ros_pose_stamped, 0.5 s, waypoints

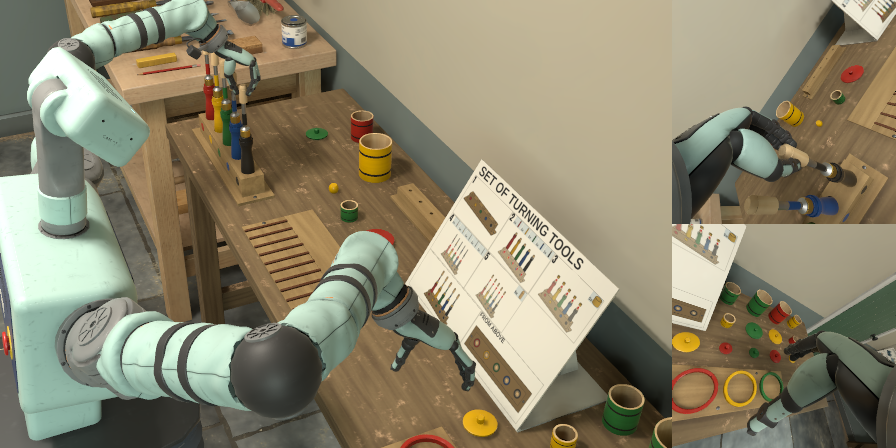R 463 -322 265, 0 0 -100, 78 -63 0, 81, tips 13 -10 103, 18 89 104, 3 90 105. L 497 599 266, 0 0 -100, -97 25 0, 11, tips 12 -27 104, 20 -50 105, 6 -50 106. Base. Camera -7 -1075 1146, 32 75 -58, 92 -40 0
right_pose: {position: {x: 0.4632, y: -0.3220, z: 0.2651}, orientation: {x: -0.903, y: -0.430, z: 0.000, w: 0.001}}
right_gripper: {position: 0.0806}
right_thumb: {thumb_x: 0.0126, thumb_y: -0.0104, thumb_z: 0.1033}
right_index: {index_x: 0.0178, index_y: 0.0890, index_z: 0.1043}
right_middle: {middle_x: 0.0034, middle_y: 0.0896, middle_z: 0.1053}
left_pose: {position: {x: 0.4969, y: 0.5990, z: 0.2655}, orientation: {x: -0.614, y: 0.790, z: 0.000, w: 0.000}}
left_gripper: {position: 0.0107}
left_thumb: {thumb_x: 0.0118, thumb_y: -0.0271, thumb_z: 0.1044}
left_index: {index_x: 0.0205, index_y: -0.0505, index_z: 0.1054}
left_middle: {middle_x: 0.0059, middle_y: -0.0503, middle_z: 0.1055}
base: {forward: 0.0000, left: 0.0000, turn_left: 0.000}

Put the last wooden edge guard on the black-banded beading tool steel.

right_pose: {position: {x: 0.4633, y: -0.3221, z: 0.2651}, orientation: {x: -0.903, y: -0.430, z: 0.000, w: 0.002}}
right_thumb: {thumb_x: 0.0126, thumb_y: -0.0103, thumb_z: 0.1033}
left_pose: {position: {x: 0.4969, y: 0.5996, z: 0.2637}, orientation: {x: -0.613, y: 0.790, z: 0.001, w: 0.000}}
left_gripper: {position: 0.0164}
left_thumb: {thumb_x: 0.0121, thumb_y: -0.0236, thumb_z: 0.1046}
left_index: {index_x: 0.0202, index_y: -0.0537, index_z: 0.1054}
left_middle: {middle_x: 0.0059, middle_y: -0.0536, middle_z: 0.1055}
